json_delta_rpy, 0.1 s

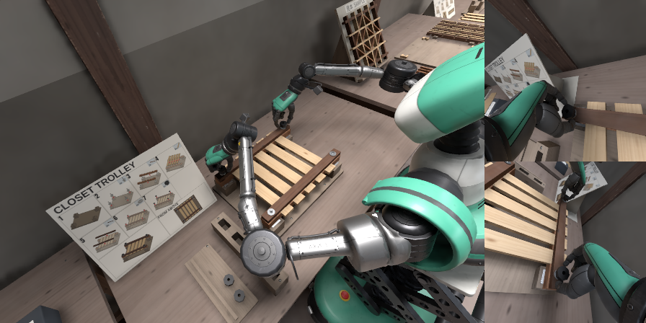R 616 -41 134, 0 -1 -100, 34 94 -1, 22, tips 15 21 124, 15 72 125, 7 43 74, -10 40 65, -22 40 58. L 621 300 134, 1 0 -100, -83 -56 0, 22, tips 15 -21 124, 15 -72 125, 6 -43 72, -10 -40 63, -21 -38 57. Base. Camera 127 580 758, 54 -41 -73, -69 -72 -10

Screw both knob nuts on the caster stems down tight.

{"right": {"rotation": {"roll": 0.1, "pitch": -0.1, "yaw": 9.4}, "grip": 0.15}, "left": {"rotation": {"roll": 0.1, "pitch": 0.0, "yaw": 9.3}, "grip": 0.15}}
